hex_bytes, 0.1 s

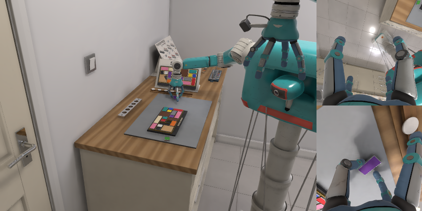R 127 669 1553, 0 100 1, 100 0 6, 31, tips 0 -22 123, 96 0 108, 0 22 123, -96 0 109. L 298 194 639, 0 100 0, -69 0 73, 126, tips 0 73 123, 73 0 123, 0 -73 123, -73 0 123. Base. Camera 695, 1 43 90, 100 -2 0

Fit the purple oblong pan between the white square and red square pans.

800800800800800800CC48008348008008008008007CB801800800800800800800800800800000800800800800800800800800800800800800800800800
